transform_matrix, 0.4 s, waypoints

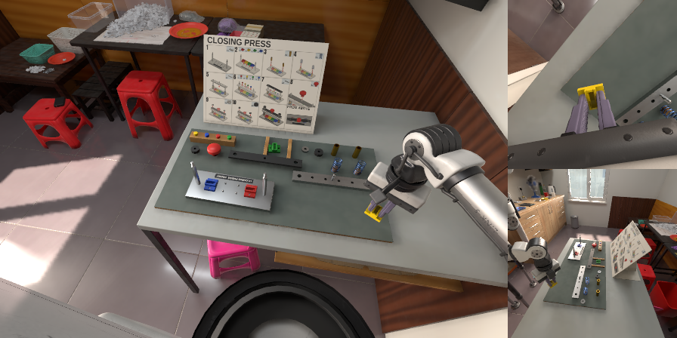R 610 -186 894, 0 0 -100, 42 91 0, 15. Base. Camera 242 22 1415, 60 18 -78, 29 -96 0
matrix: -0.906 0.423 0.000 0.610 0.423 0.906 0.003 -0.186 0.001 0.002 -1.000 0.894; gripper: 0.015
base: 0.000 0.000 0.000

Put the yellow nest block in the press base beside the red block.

matrix: -0.644 0.765 -0.002 0.609 0.765 0.644 0.005 -0.031 0.005 0.002 -1.000 0.943; gripper: 0.010
